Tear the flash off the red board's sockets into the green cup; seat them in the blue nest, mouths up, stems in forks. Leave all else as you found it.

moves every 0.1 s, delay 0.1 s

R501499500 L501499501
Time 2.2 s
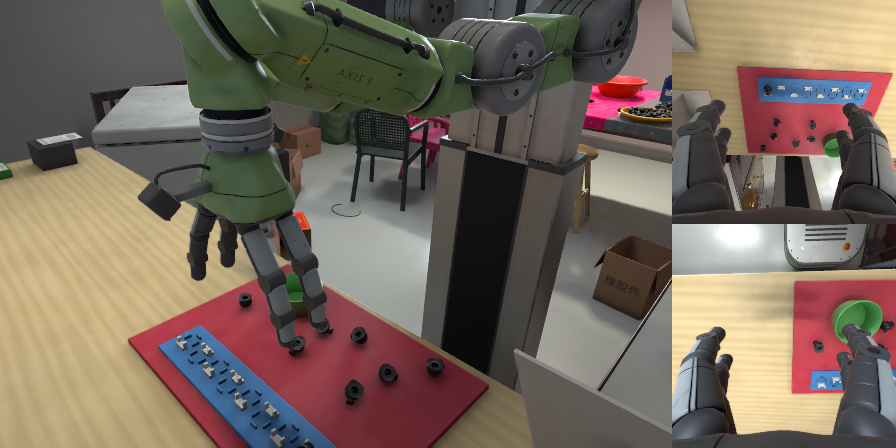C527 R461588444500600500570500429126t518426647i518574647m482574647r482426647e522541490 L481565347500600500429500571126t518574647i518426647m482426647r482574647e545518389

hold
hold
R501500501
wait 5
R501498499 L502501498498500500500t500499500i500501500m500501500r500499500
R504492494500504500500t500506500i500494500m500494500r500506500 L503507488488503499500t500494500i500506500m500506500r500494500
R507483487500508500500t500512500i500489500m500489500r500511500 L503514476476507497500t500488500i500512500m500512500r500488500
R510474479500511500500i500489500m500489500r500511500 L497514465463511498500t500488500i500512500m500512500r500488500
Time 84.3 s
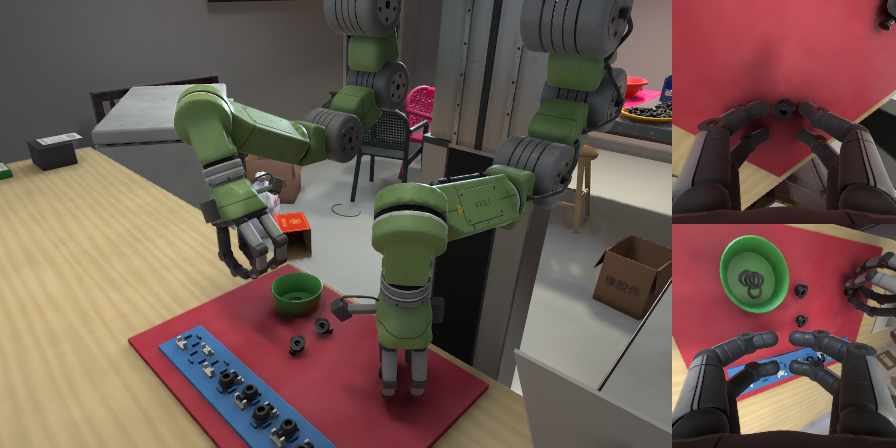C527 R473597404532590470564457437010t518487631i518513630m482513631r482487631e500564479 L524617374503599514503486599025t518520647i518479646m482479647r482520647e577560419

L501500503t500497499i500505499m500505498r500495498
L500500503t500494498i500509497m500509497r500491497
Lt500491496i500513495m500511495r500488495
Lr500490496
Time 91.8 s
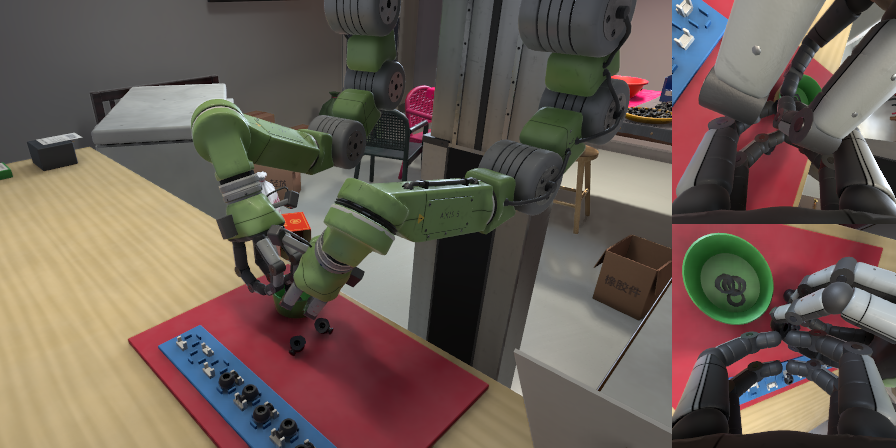C527 R480602399532590470564457437001t518491631i518508631m482508631r482492631e502567479 L489605402467578553536459584015t518515647i518484647m482495643r482507643e571562416

Rt500500499i500498498m500497498r500503498
Rt500501498i500496497m500495496r500504497
Rt500503498i500495497m500494496r500506496
R501499500i500495498m500494497
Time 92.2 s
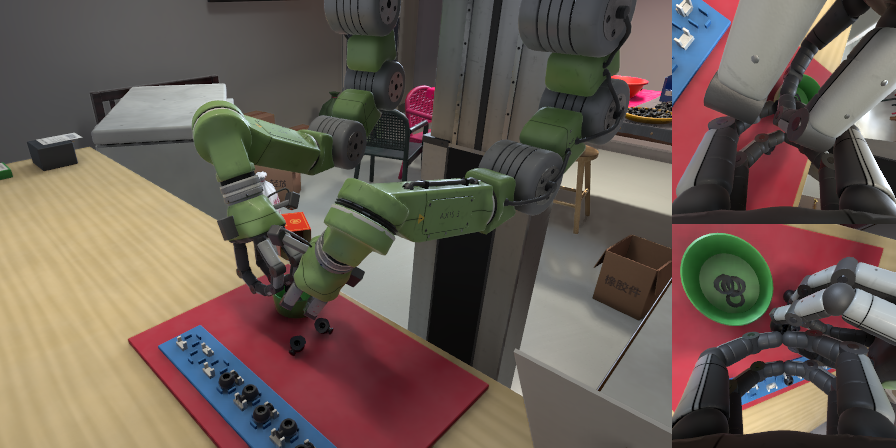C527 R480602399532590470564457437000t518492629i518506629m482506630r482494630e502567479 L489605402466578553536459584015t518515647i518484647m482495643r482507643e571562416

R503499499i500495498m500493497r500507497
R505498498m500495498r500505498
R506496497499500499500m500494497r500506497
R506494496498501498500t500504498i500494497
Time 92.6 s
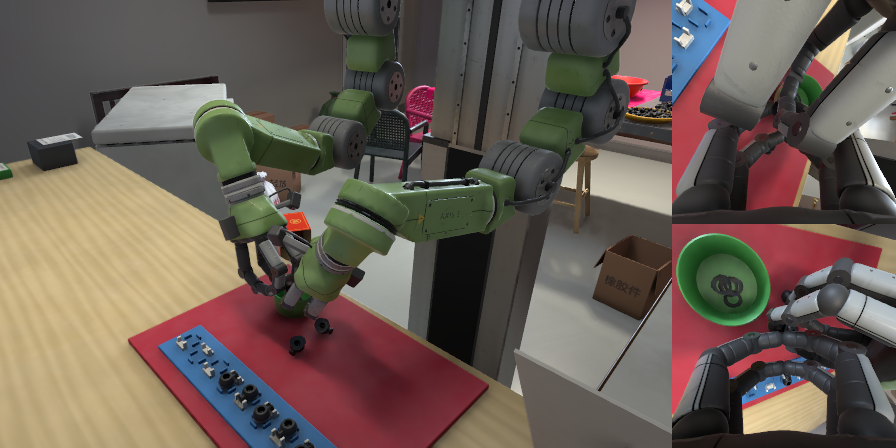C527 R481601398532590470564456437000t518492631i518505630m482506630r482494630e502567478 L489605402467578553536459584015t518515646i518483647m482495643r482507643e571562416

R504492495496503494500t500506497m500492496r500507496
R500490496494504492500t500506496i500494496m500491495r500508495
R492489499496503494500i500493496r500509495
R488491504t500507495i500491495m500490494r500510494 L501500499499501500500
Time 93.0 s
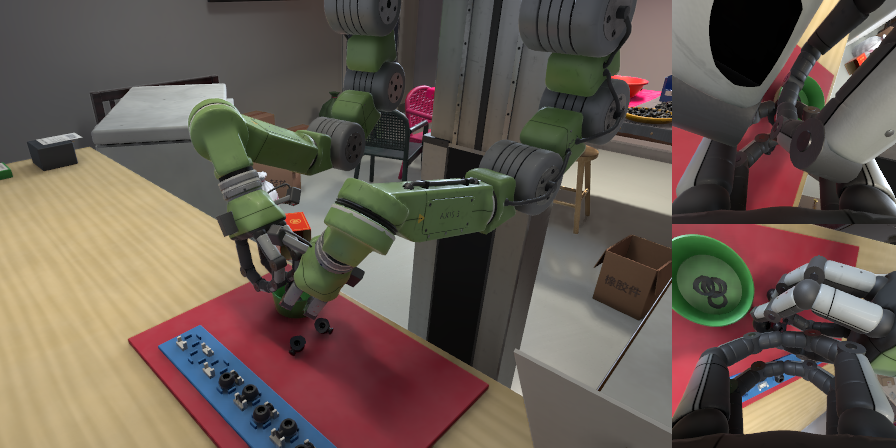C527 R481597397538585463557447437000t518493631i518505630m482505630r482494630e501568478 L489604402466578553536459584015t518515646i518483647m482495643r482507643e571562416

R492496510501501503500i500491494m500489493r500511493 L502500493494508503500
R500503517502501508500t501508495i500490494m500488493r500512493 L502500486488518506500
R507511526504502512500i500489493m500488492 L496499478483527509500
R509517532505502514500t500509494i500488493m500487492r500513492 L487498474480533510500
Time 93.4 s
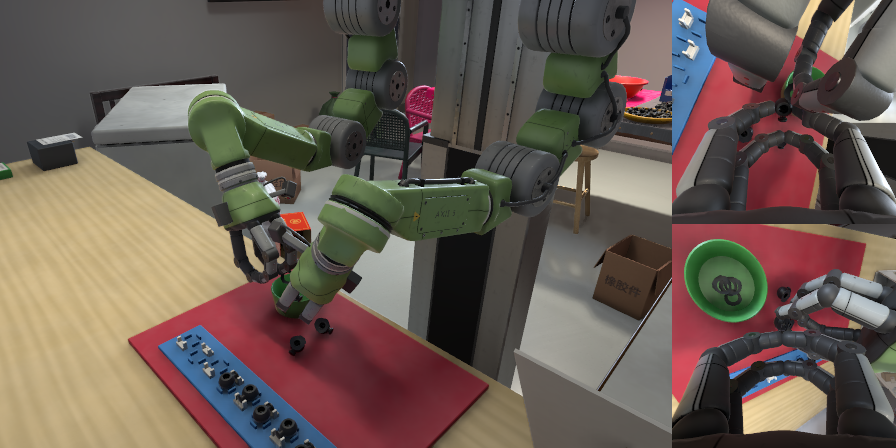C527 R480599403529589465561455435000t519493631i518505630m482505630r482494630e505568483 L489605396472583548557475578015t518515646i518484647m482495643r482507643e567561413

R507523528506502515500i500487491m500486491r500514491 L477497473479537510500
R505526519505503515500i500487492r500514492 L469498474479539508500
R503524509504503513500 L464498476480540507500
R502518503504502510500 L463498478482540505500
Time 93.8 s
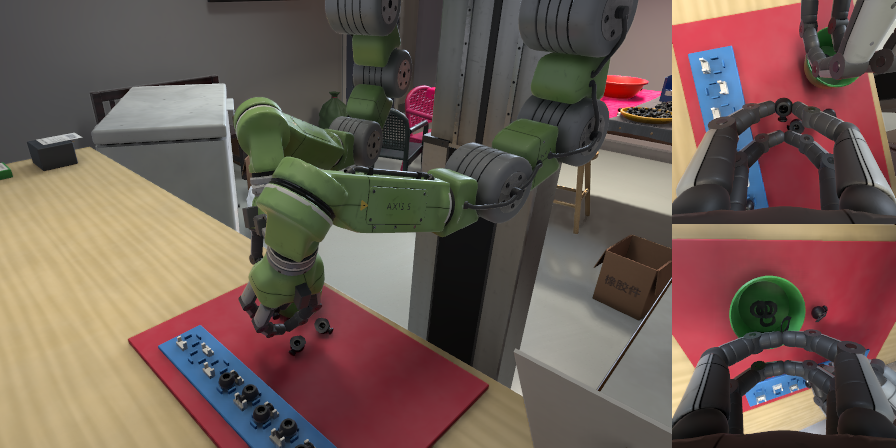C527 R481609412508595471565473430000t518493630i518505630m482506630r482494630e513572494 L477605385485593534593502537015t518515646i518483647m482495643r482507643e551559405

R502509500i500487491 L463499480484540504500
R502502500501500502500r500514491 L464501483485541503500
R501499501 L467505487486542501500
L472508491488542500500
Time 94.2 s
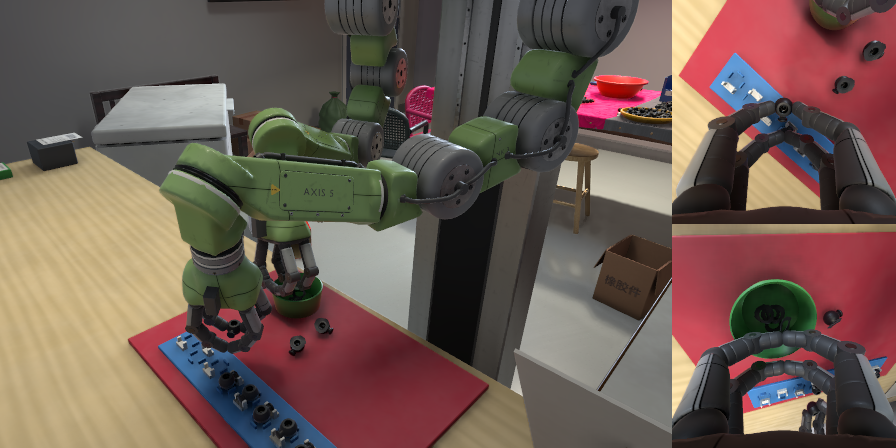C527 R481611412503596473566478429000t518493630i518505630m482506631r482494630e514573494 L462606376498598520597506477015t518515646i518484647m482495643r482507643e532553399

L481510496490536499500
L490511500493528499500
L497508501496516499500
hold
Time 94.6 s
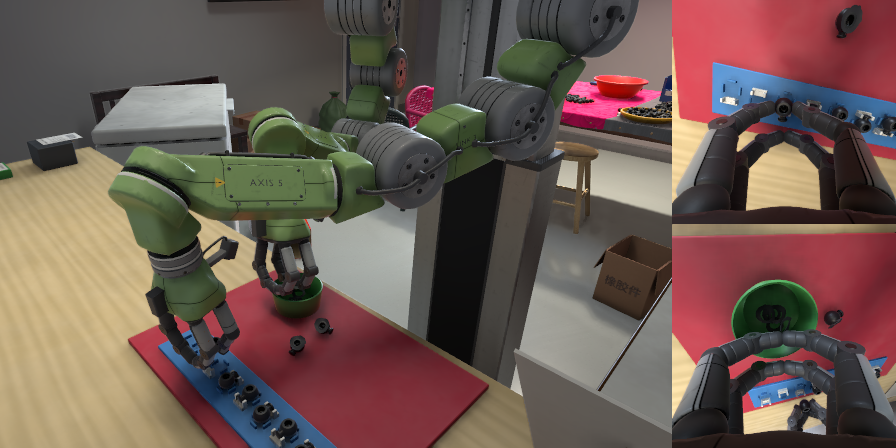C527 R481611412503596473566478429000t518493630i518505630m482506631r482494630e514573494 L457610375507599509579500439015t518515646i518484647m482495643r482507643e523551400

hold
hold
Rt500507496i500490494m500489494r500511494 L502505500497502502500
Rt500502499i500496498m500496498r500504498 L502509500496505504500t500490496i500517493m500504498r500496498
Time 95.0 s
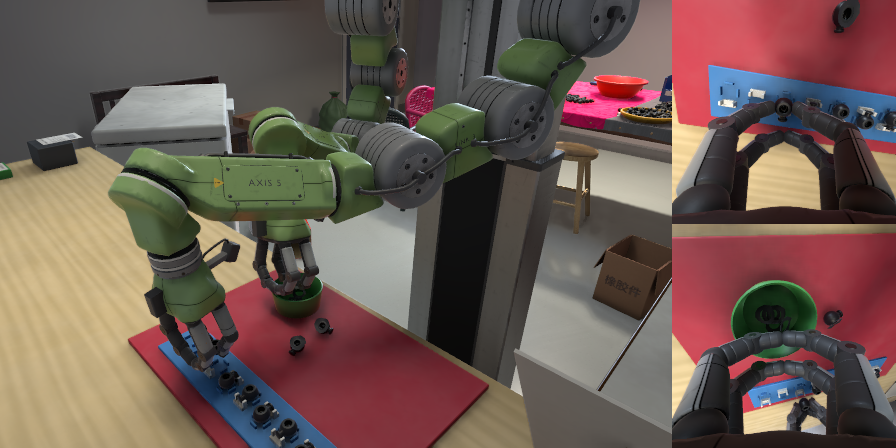C527 R481611412503596473566478429000t518493630i518505631m482506631r482494630e514573494 L457611375506600507578500438015t518515646i518484647m482495643r482507643e524552401

Rt500499500i500501500m500501500r500499500 L502511501497504503500i500516493m500503498
Rt500497500i500504500m500504500r500497500 L502510500m500503499r500497499
Rt500494500i500508500m500507500r500493500 L501508500t500490496
L501505500i500515494m500503499
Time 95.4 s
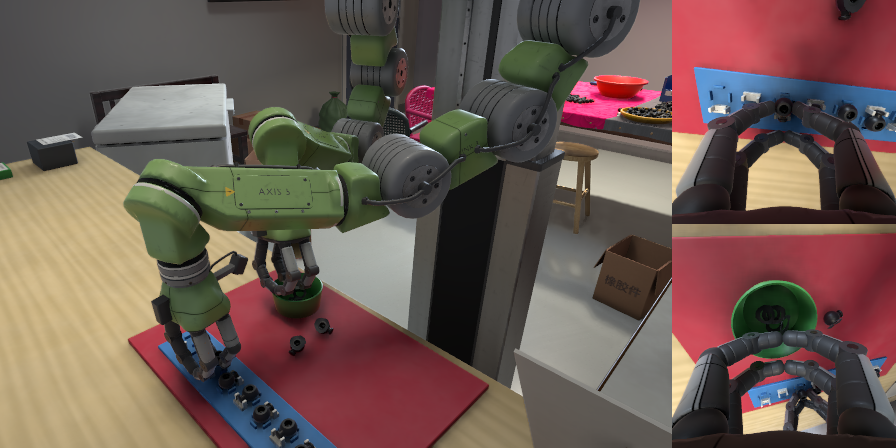C527 R481611412503596473566478429002t518490631i518508631m482509631r482492631e514573494 L457615374504600504576500435016t518515647i518484647m482494643r482507643e526556402

hold
Ri500502500 Lt500491496r500497499
Rt501500500 Lm500502499
hold
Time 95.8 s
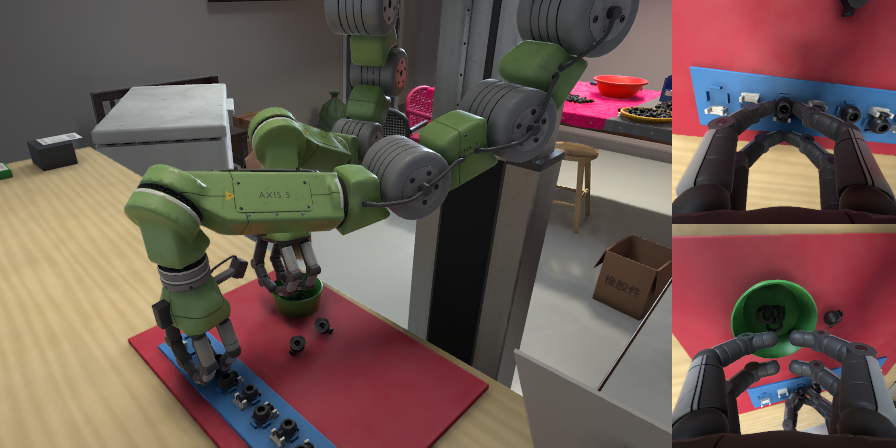C527 R481611412503596473566478429010t518487631i518513631m482513631r482487631e514573494 L457616375504600504576500435016t518516646i518484647m482494643r482507643e526556402

hold
R501495500 Lt500493498i500510496m500502499r500498499
R500488500 Lt500498499i500503499m500501500r500499500
R497478500 Lt500501500i500499500m500499500r500501500
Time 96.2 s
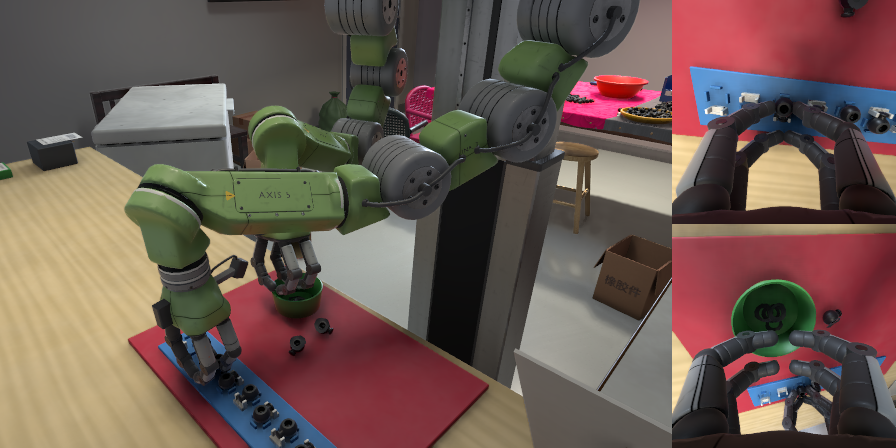C527 R481609412503596473566478429010t519487631i518513631m482513631r482487631e513572494 L457616375504600504576500435017t518516647i518483647m482494643r482507643e526556402

R491472500500500499500 Lt500501500i500499500r500502500
R479473499499497493500 Lt500502500i500498500m500498500r500502500
R469478498498494486500 Lt500502500i500498500m500497500r500503500
R467487498497493482500 L500499500t500506500i500494500m500490501r500508501
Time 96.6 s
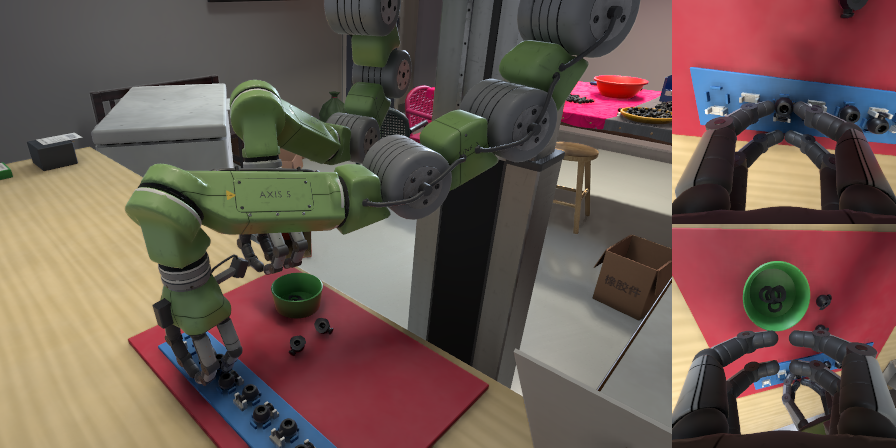C527 R473598412514595472567470432010t519487631i518513631m482513631r482487631e507567487 L457616375503600504576500435021t518518647i518481647m482492643r482509643e526556402

R473495498496494482500 L500497500t500505500i500496500m500488502r500510502
R485499499497497489500 L501494501m500489503r500510503
R496499501 L502490501m500492502r500507502
L505482502r500505502
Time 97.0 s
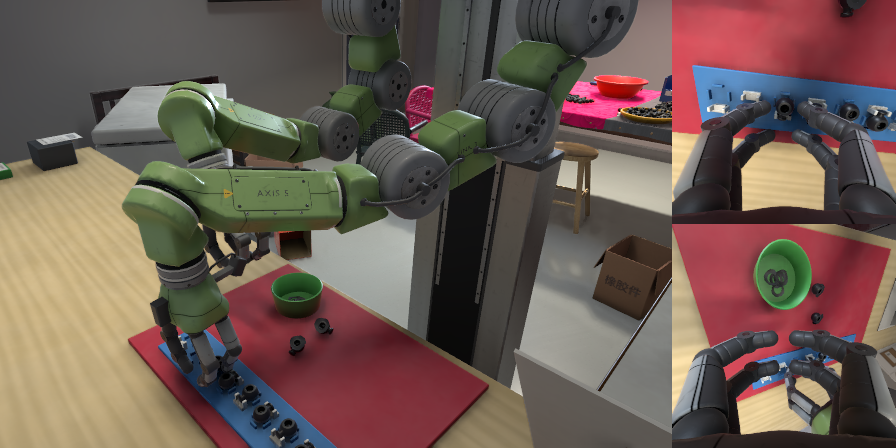C527 R466597411532590470564456437010t519487631i518513631m482513631r482487631e499563481 L456614375503600504576500435030t518523647i518477647m482480646r482520646e526555402

L510475503m500497501
Re499499499 L521476508500499501500e516510506
L534481512499498502500r500501500
L544489516499496503500
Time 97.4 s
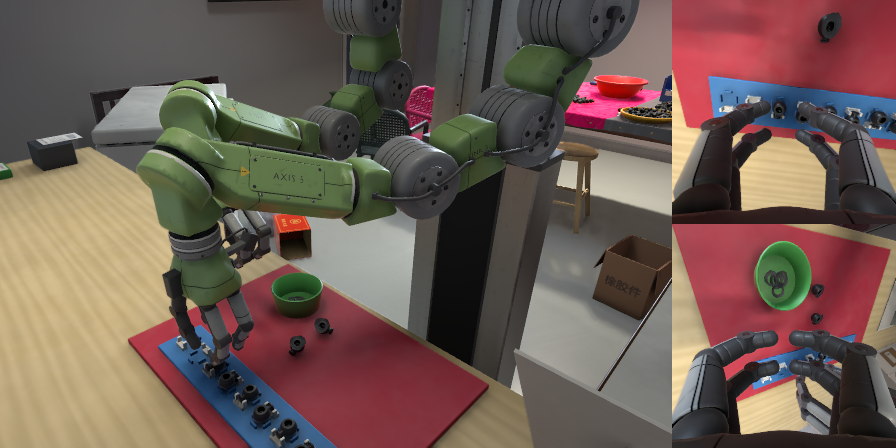C527 R466597411532590470564456437010t519487631i518513631m482513631r482487631e499563482 L465605378501600503577501436030t518523647i518477647m482477647r482522647e534559405

L547496517499495503500
L544505516500495503500
L537511514500496503500
L524515509500496503500
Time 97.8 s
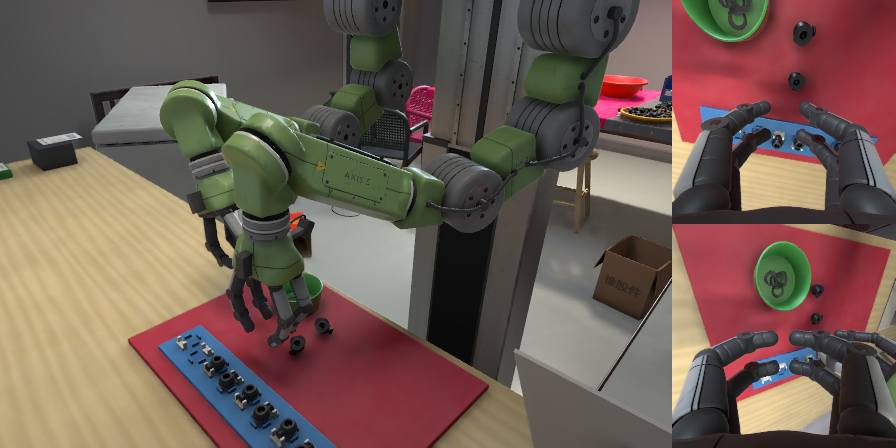C527 R466597411532590470564456437010t519487631i518513631m482513631r482487631e499563482 L482605384495600501581505441030t518523647i518477647m482477647r482523647e552568413

L512517504500497502500
L505511501500498501500
L502504501
hold
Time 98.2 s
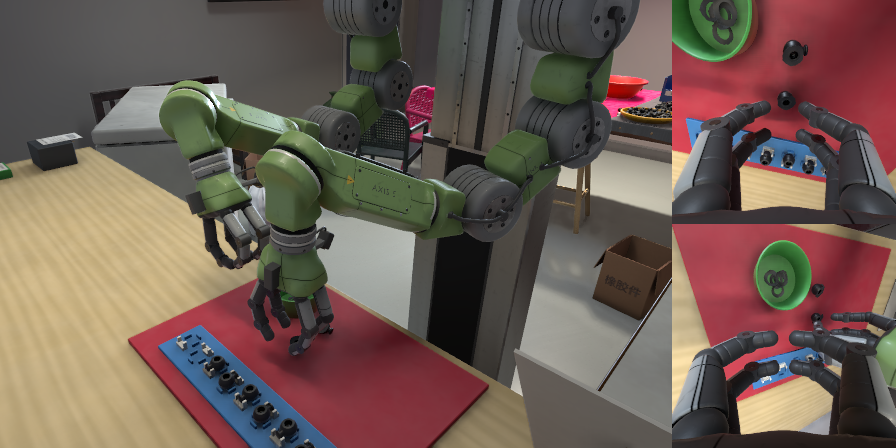C527 R466597411532590470564456437010t519487631i518513631m482513631r482487631e499563481 L485610385493600501582507444030t518523647i518477647m482477647r482523647e557571414

hold
L501506500
L501513500
L501515500
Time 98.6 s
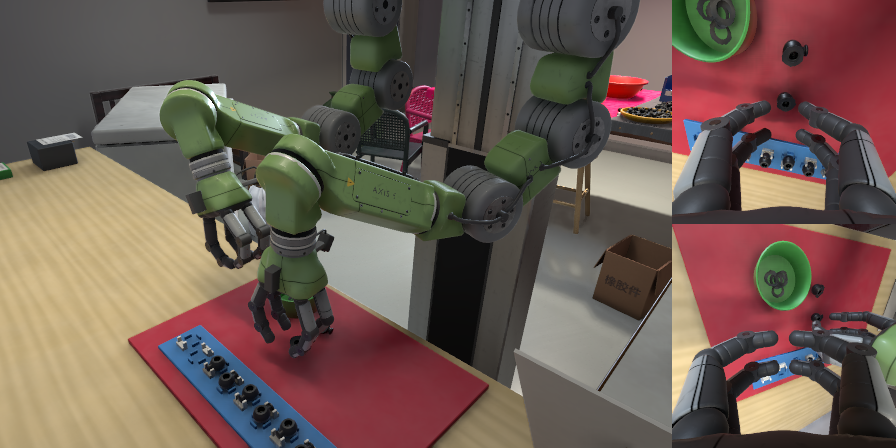C527 R466597411531590470564456437010t519487631i518513631m482513631r482487631e499563482 L485613385493600501582507444030t518523647i518477647m482477647r482523647e557572414

L500512500
L500508500
L501505501
L501502501
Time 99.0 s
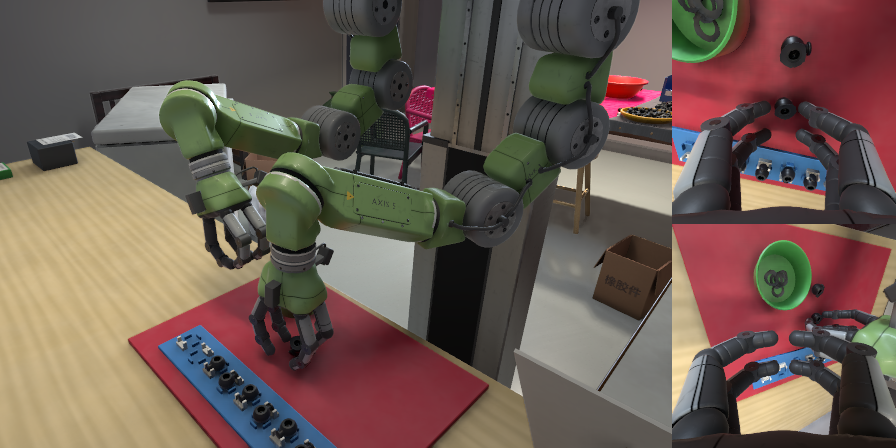C527 R466597411532590470564456437010t519487631i518513631m482513631r482487631e499563482 L485617385493600501582507444030t518523647i518477647m482477647r482523647e558574415

hold
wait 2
L501500500500501500500t500495500i500505500m500505500r500495500
hold
Lt500495500i500505500m500505500r500495500
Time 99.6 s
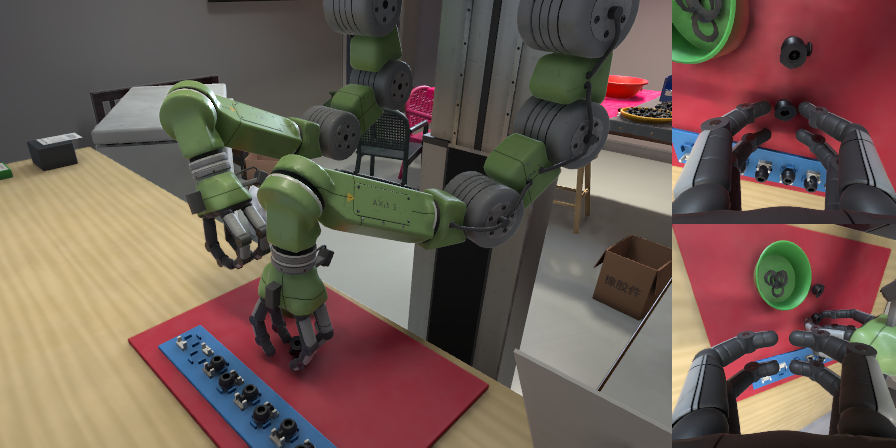C527 R466597411532590470564456437010t519487631i518513631m482513631r482487631e499563482 L485617385493600501582507443026t518521647i518479647m482479647r482521647e558574415

L500499500t500495500i500506500m500505500r500495500
Lt500497500i500503500m500503500r500498500
Lt500496499i500506498m500505498r500495498
Lt500493497i500511495m500509496r500491496
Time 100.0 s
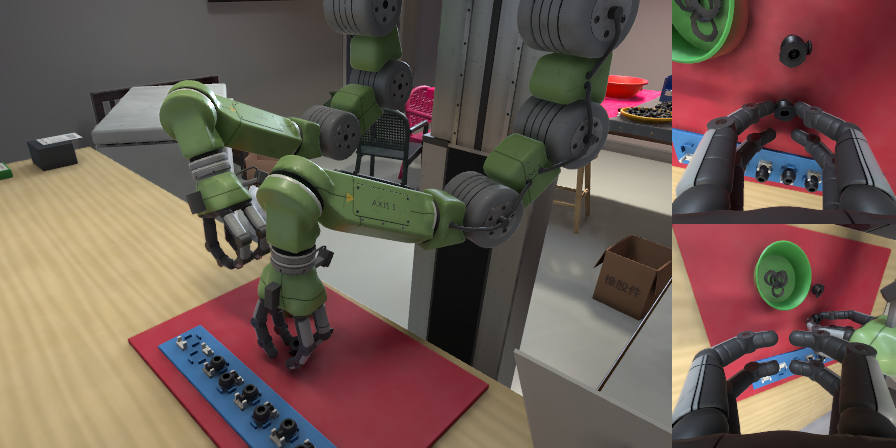C527 R466597411532590470564456437010t519487631i518513631m482513631r482487631e499563482 L485617385493600501582507443019t518517647i518482647m482484647r482516647e558574415

L500499501498500500500t500491496i500514494m500512495r500488495
L501498503491500503500
L502496504484500506500t500490496i500514495m500506498r500494498
L503496505479500508500
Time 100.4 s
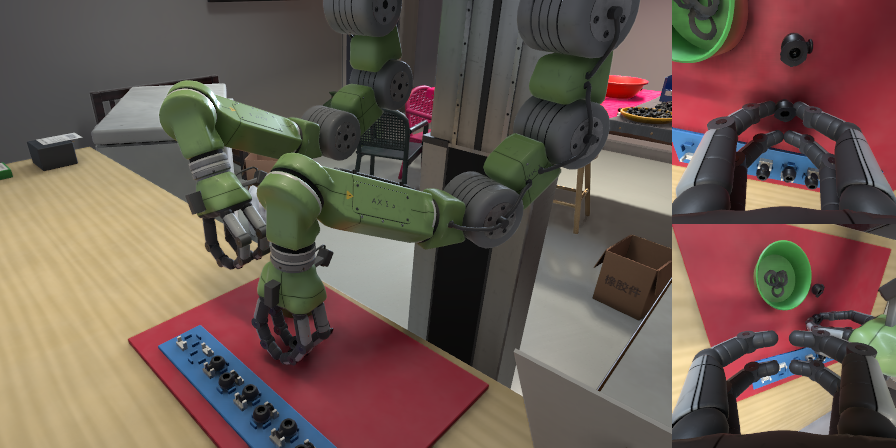C527 R466597411532590470564456437010t519487631i518513631m482513631r482487631e499563482 L485617385490599493582504443016t518516646i518484646m482493643r482507643e561577418

L503497505480500508500
L502499503487500505500
hold
L500501500
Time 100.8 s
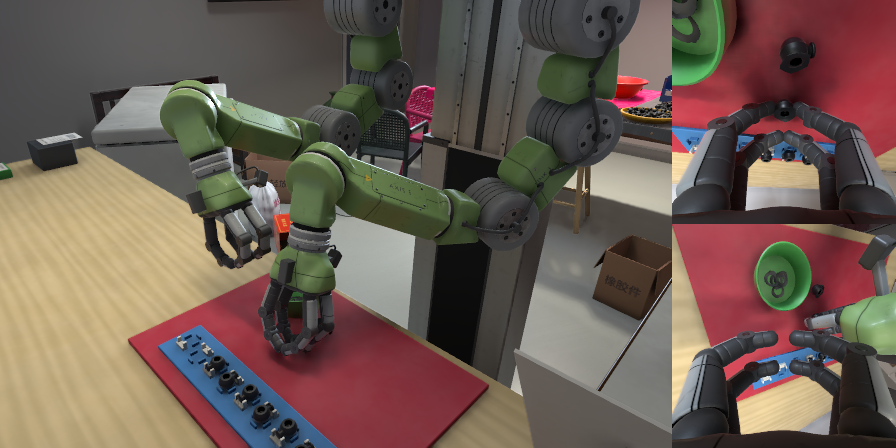C527 R466597411531590470564456437010t519487631i518513631m482513631r482487631e499563481 L485616386482594470582498443016t518516646i518484646m482493643r482507643e568580422

hold
hold
hold
Lt500493497i500511496m500502499r500497499
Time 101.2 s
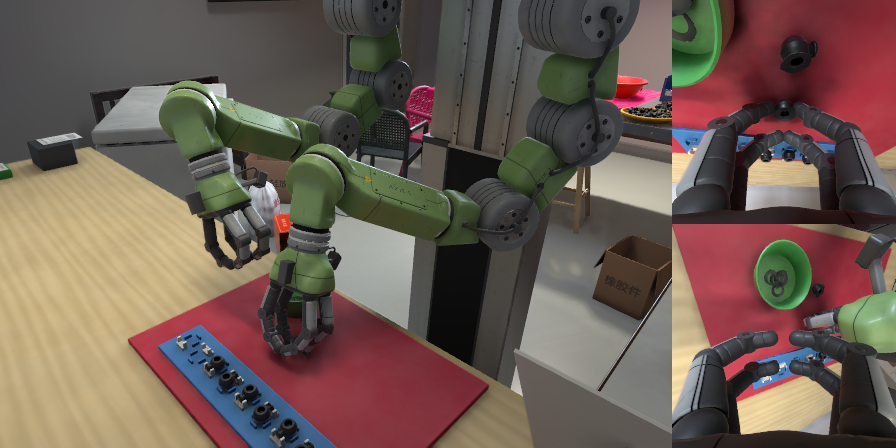C527 R466597411532590470564456437010t519487631i518513631m482513631r482487631e499563482 L485616386482594470582498443016t518516646i518484646m482493643r482507643e568580422

Lt500498499i500504499m500501500r500499500
Lt500501500i500499500m500499500r500501500
Lt500501500m500499500
Lt500502500i500498500m500498500r500502500
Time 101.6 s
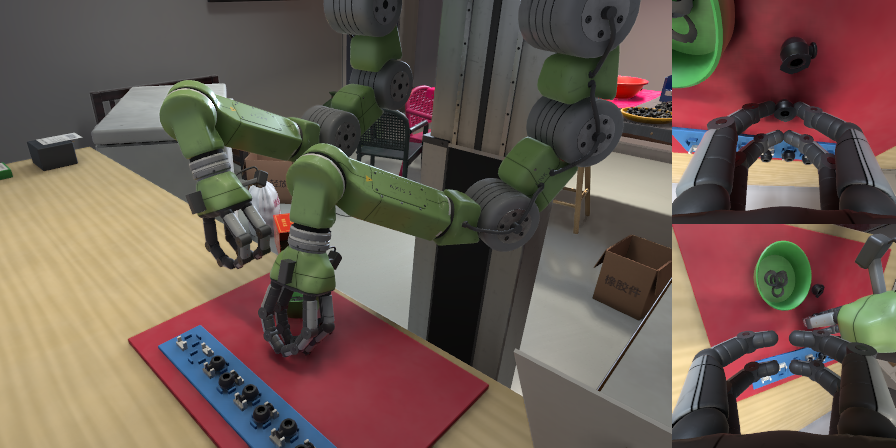C527 R466597411532590470564456437010t519487631i518513631m482513631r482487631e499563481 L485616386482594471582498443019t518517646i518482647m482493643r482507643e568580422

Lt500502500i500498500m500497500r500503500
Lt500506500i500495500m500492501r500509501
L501499500501501500500t500504500m500489502r500511502
L500500499506501496500m500489503r500511503
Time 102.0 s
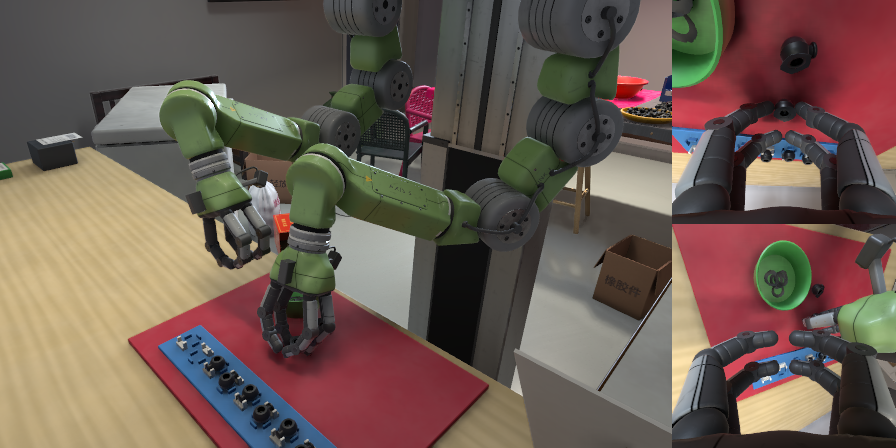C527 R466597411532590470564456437010t519487631i518513631m482513631r482487631e499563481 L485616386482594471582498442026t518521646i518479647m482488644r482512644e568580422

L499501499511502492500m500492502
L498501498517503488500r500505502
L497501497520504485500m500497501
L498501497519504486500
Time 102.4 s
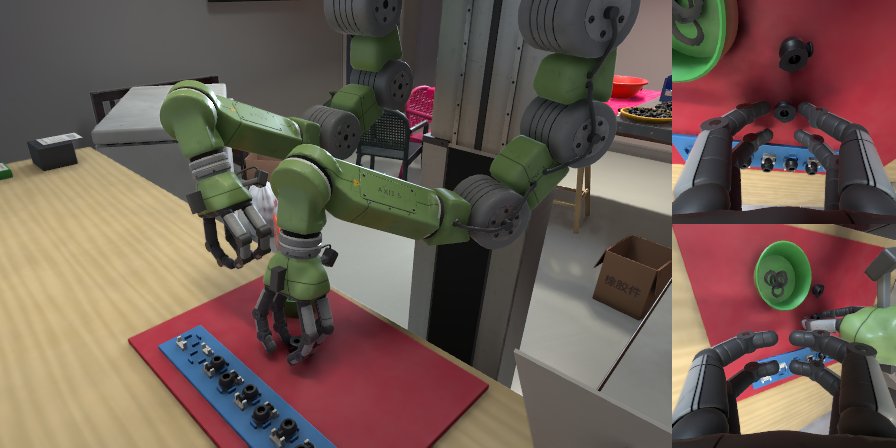C527 R466597411531590470564456437010t519487631i518513631m482513631r482487631e499563481 L485617386494599489579498439030t518523646i518477647m482479646r482521646e556574416

L499501498515504490500
L500501499509502495500
L501501500
L502501501
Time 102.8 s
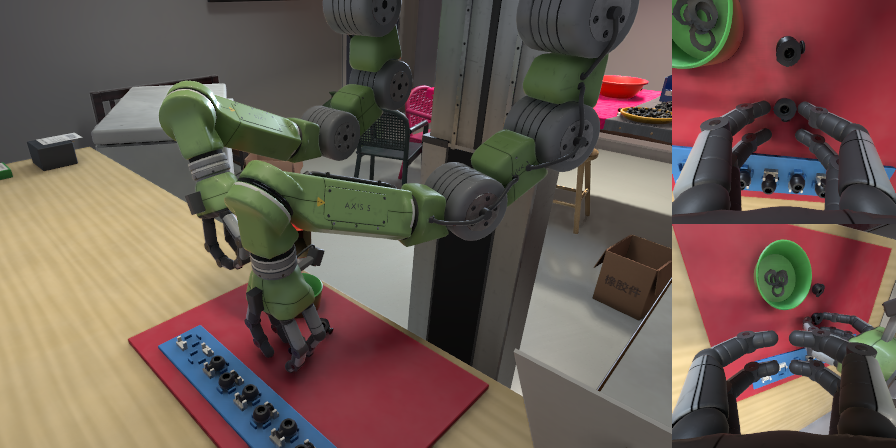C527 R466597411532590470564456437010t519487631i518513631m482513631r482487631e499563482 L484618385507599508577500436030t518523646i518477647m482477647r482522647e550569411

L502501501500500500500r500501500
hold
hold
Rt500497500i500502500m500502500r500498500 Lt500498500i500503500m500502500r500498500
Rt500496500i500503500m500503500r500497500 L501500501t500496500i500505500m500505500r500496500
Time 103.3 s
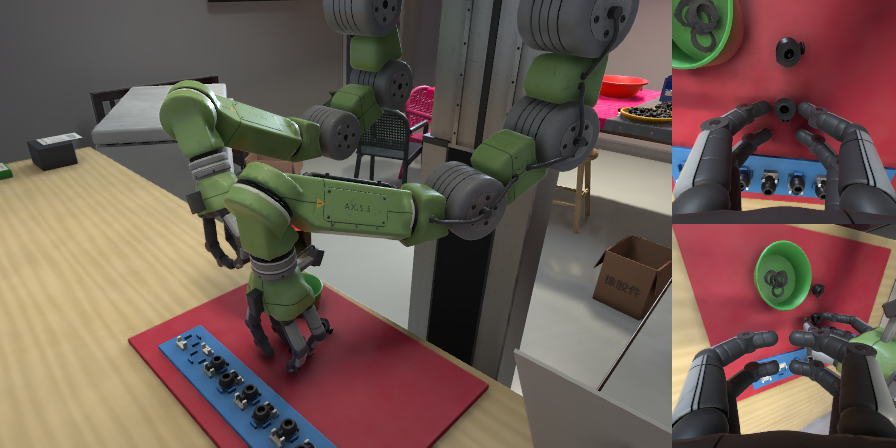C527 R466597411532590470564456437011t519487631i518513631m482513631r482487631e499563482 L484618385507599508577500436029t518522646i518477647m482478646r482522646e550569411

Ri500503500 Lt500496500i500505500
Lt500496500i500505500m500505500r500495500
Lt500496500i500505500m500505500r500495500
Lt500496500i500505500m500505500r500495500
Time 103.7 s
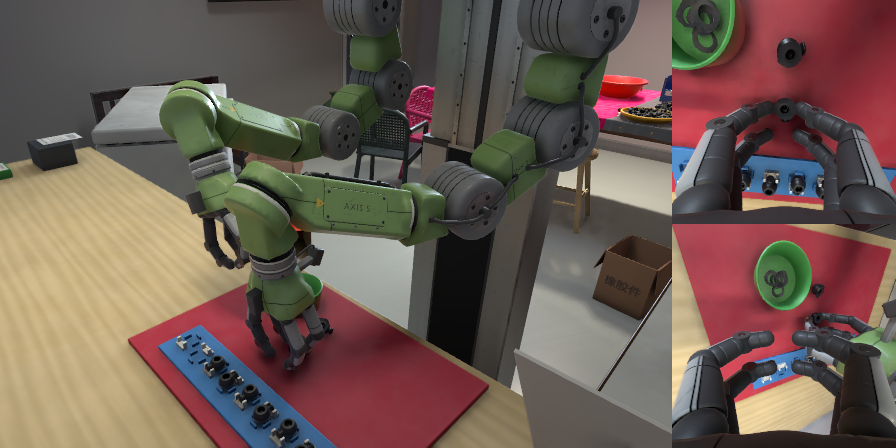C527 R466597411532590470564456437017t519483631i518516631m482516631r482484631e499563482 L484618386506599508577500436019t518518647i518482647m482480647r482517646e550569411

Lt500501500i500501500m500506500
L502500500t500494498i500510496m500509497r500492497
L502497500t500482492i500526487m500524489r500478489
L501492500t500473486i500537478m500534479r500467480
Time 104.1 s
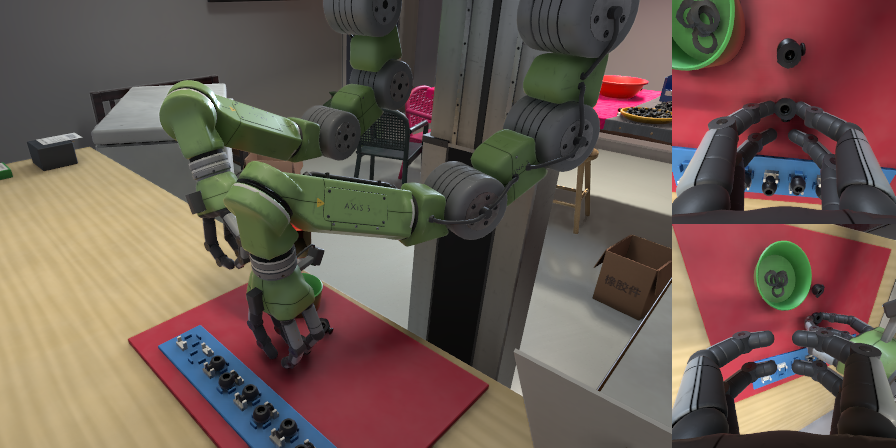C527 R466597411532590470564456437017t519483631i518516631m482516631r482484631e499563482 L484618385507599508577500436016t518517646i518485646m482490644r482508644e550569411

L500485500i500535480m500527484r500474484
L501481501500498500500t500476488i500534482m500522488r500479488
L502481500502489501500t500478490i500533483m500520489r500481490
L504484500505478502500t500479491i500531484m500519490r500482491
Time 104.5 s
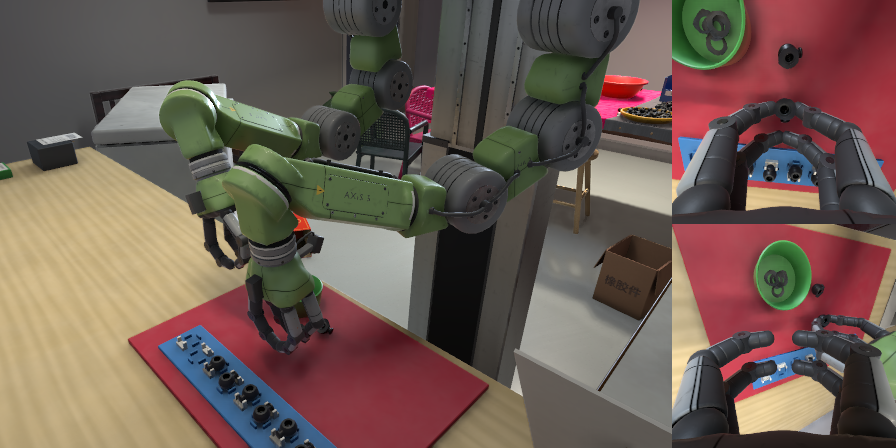C527 R466597411532590470564456437017t519483631i518516631m482516631r482484631e499563482 L484611385506599509581501441014t518515646i518485646m482494642r482504642e550565411

L506487501508467502500m500518490
L507488504510460502500t500482492i500527487m500515492r500486492
L507491507512457501500t500483492i500526488m500514493r500487493
L507493510513457499500t500483493i500524489m500513494r500488494
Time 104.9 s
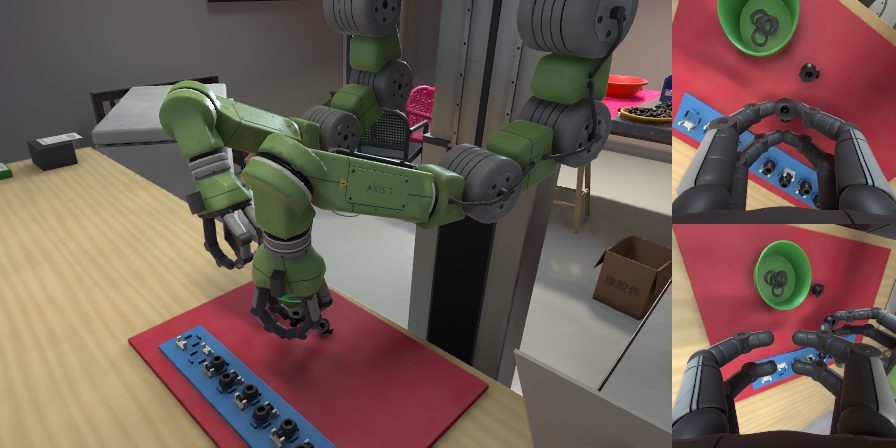C527 R466597411532590470564456437017t519483631i518516631m482516631r482484631e499563482 L486606387494597523599508492014t518516646i518485646m482494643r482504642e556561411

L506495513515458497500t500484493m500512494r500489494
R502500500 L506497515517459496500i500523489
R506500495 L505499517518460494500t500485494i500523490m500511495r500490495
R512499488 L505500518519460493500i500522490
